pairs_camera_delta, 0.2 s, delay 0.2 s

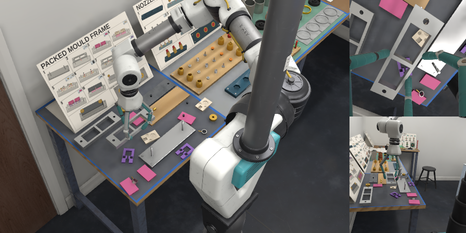R -149 45 1613, -1 63 78, 72 54 -43, 64, tips 0 -45 199, 30 19 199, -30 19 199. Base. Camera 2182, 1 -63 -78

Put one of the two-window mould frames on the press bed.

position x=+102 y=+3 z=+0 rotation rx=-0.2 ry=+0.3 rz=-0.3 grip=-19 thumb thumb_x=+0 thumb_y=+18 thumb_z=-3 index index_x=-13 index_y=-8 index_z=-3 middle middle_x=+12 middle_y=-8 middle_z=-3 | base forward=+0 left=+0 turn_left=+0.0
